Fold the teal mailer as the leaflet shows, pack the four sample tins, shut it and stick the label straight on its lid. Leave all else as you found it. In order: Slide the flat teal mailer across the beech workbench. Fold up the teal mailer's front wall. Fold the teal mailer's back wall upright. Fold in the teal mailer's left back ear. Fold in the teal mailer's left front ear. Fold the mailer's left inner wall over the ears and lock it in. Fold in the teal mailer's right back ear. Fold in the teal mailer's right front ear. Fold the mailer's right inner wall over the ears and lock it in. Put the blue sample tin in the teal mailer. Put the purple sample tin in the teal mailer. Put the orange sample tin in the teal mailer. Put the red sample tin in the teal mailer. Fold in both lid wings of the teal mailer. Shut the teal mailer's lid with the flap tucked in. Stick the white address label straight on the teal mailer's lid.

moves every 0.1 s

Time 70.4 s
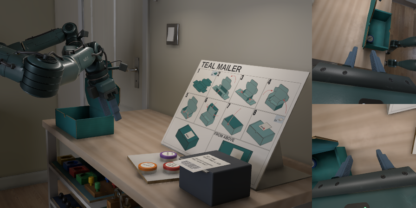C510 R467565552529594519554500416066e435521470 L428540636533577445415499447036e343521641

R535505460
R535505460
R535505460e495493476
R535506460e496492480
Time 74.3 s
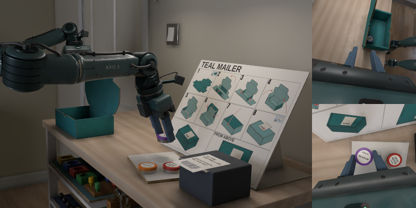C510 R505568510529594518553500415046e432515452 L428540636533577445415499447036e343521641

R472477535
R469482537
R467490538
R466497539
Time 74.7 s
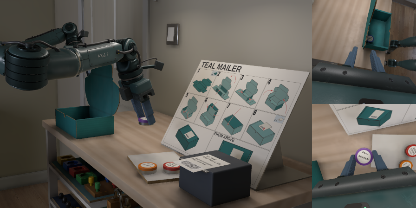C510 R491561526529594518553500415046e433515454 L428540636533577445415499447036e343521641

R466500539
R466500539e505503517
R466501539
R466500538
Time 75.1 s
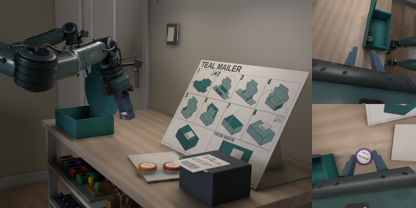C510 R476561543529594518553500415046e434517461 L428540636533577445415499447036e343521641

R465501538
R466500539
R466500539
R467500539500500501500
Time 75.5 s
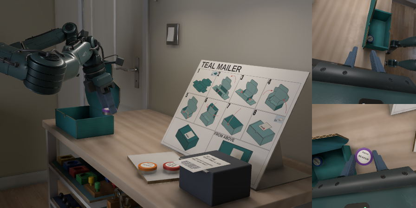C510 R461561559529594518553500415046e436520474 L428540636533577445415499447036e343521641

R470501541e501502538
R473500544e500499541
R476500546
R479502546
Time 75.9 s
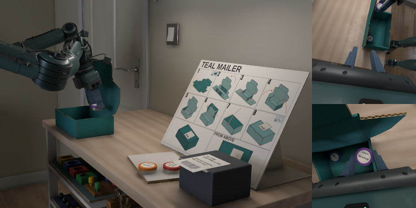C510 R449561579529594518553500415046e435521492 L428540636533577445415499447036e343521641

R482510542
R484522535
R490536521
R497543508
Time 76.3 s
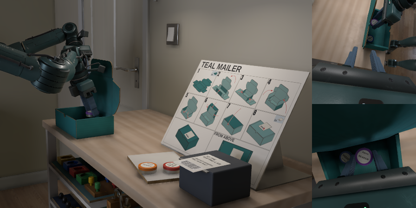C510 R443573591529594518553499415046e430525506 L428540636533577445415499447036e343521641

R500534501
R500519500
R500512499
R500510499
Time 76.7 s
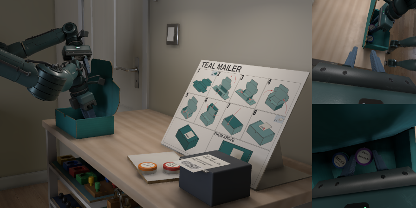C510 R443582591529594518553500415046e427530506 L428540636533577445415499447036e343521641

R501506499
hold
hold
R500500500500500500512
hold
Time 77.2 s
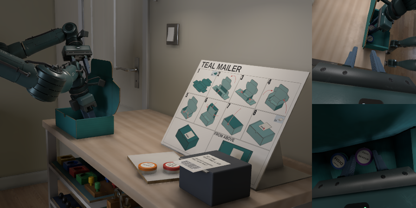C510 R443582591529594518553500415049e427530506 L428540636533577445415499447036e343521641

hold
hold
R500488500e504492500
R500468500e508484501
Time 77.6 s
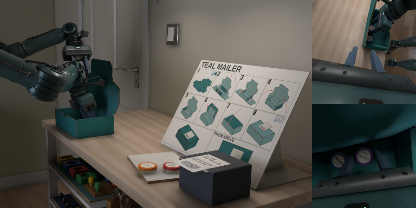C510 R443581591529594518553500415058e428529506 L428540636533577445415499447036e343521641

R503456494e511481496
R507459483
R513471471500500500504
R518487461
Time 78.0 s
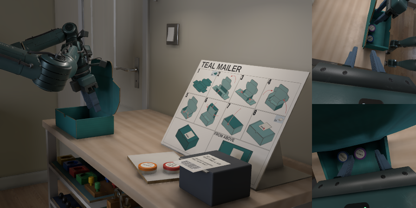C510 R447564584529594518553500415061e433523499 L428540636533577445415499447036e343521641

R521498455500500500504
R522501453
R522501453e503495454
R521503454
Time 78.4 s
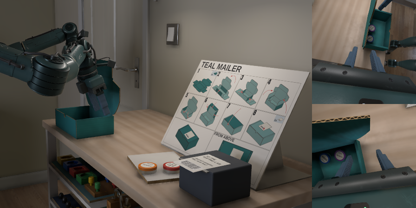C510 R456563564529594519553500415065e435522479 L428540636533577445415499447036e343521641

R521504454
R521504454
R522504453
R522505453
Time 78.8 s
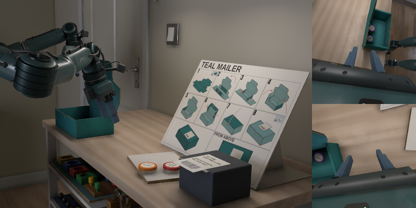C510 R466565544529594519553500415065e433520461 L428540636533577445415499447036e343521641

R522505454
R521504454e489488466
R521504454
R522504454
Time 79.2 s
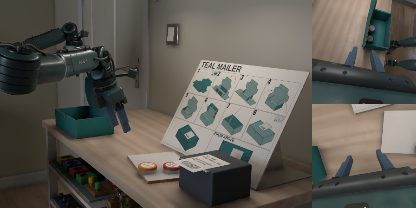C510 R476567524529594519553501415065e428516445 L428540636533577445415499447036e343521641

R521505454
R521505453499500499500
R522504454
R522504454
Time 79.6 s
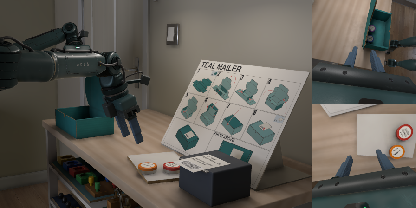C510 R485569503529594518553500416065e423512435 L428540636533577445415499447036e343521641

R521505454
R521505453
R517503464
R508501483
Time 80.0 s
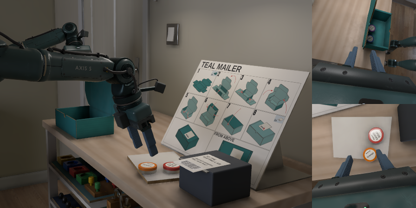C510 R494571485529594518554500416065e419509430 L428540636533577445415499447036e343521641

hold
hold
hold
R500510497
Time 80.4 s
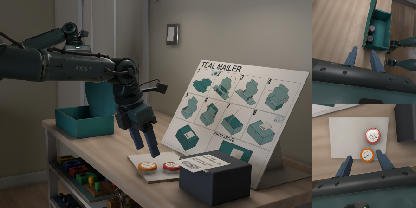C510 R495571484529594518553500415065e419509429 L428540636533577445415499447036e343521641

R500519494500500500496
R500524495
R500523498
R500514500
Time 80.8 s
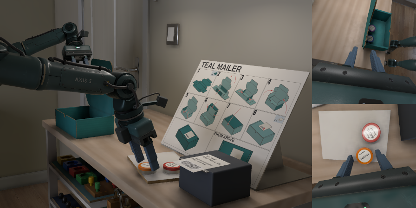C510 R495580482529594518554500416061e419512430 L428540636533577445415499447036e343521641

hold
hold
R500499500500500500481
hold
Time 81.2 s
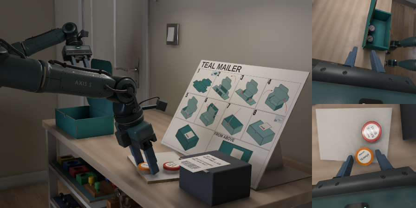C510 R495581482529594518553500416058e419512430 L428540636533577445415499447036e343521641

hold
hold
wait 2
R500499500
R500490500
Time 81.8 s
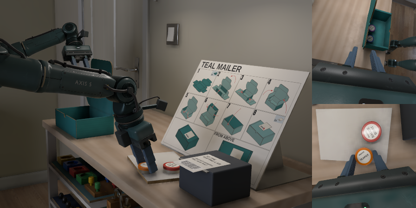C510 R495581482529594518554500416046e419512430 L428540636533577445415499447036e343521641

R500481500e500490497
R500476500
R500478500
R500487500
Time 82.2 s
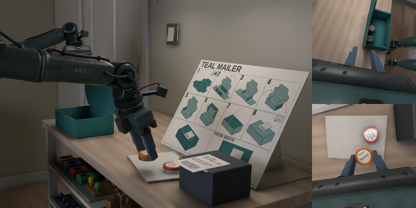C510 R495572482529594518553500415046e419508429 L428540636533577445415499447036e343521641

hold
R500499500
hold
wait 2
R491489516
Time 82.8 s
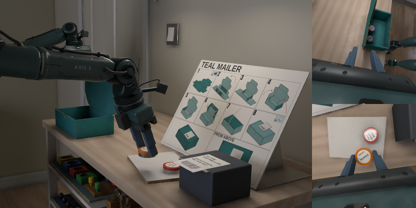C510 R495571482529594518553500415046e419508429 L428540636533577445415499447036e343521641

R482478532
R479476540
R478482542
R477490543
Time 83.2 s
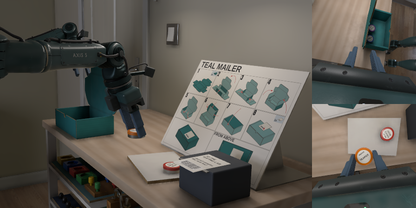C510 R486562498529594518553500415046e421508431 L428540636533577445415499447036e343521641

R477497544
R477500545
R476501545
R476500545e515508527
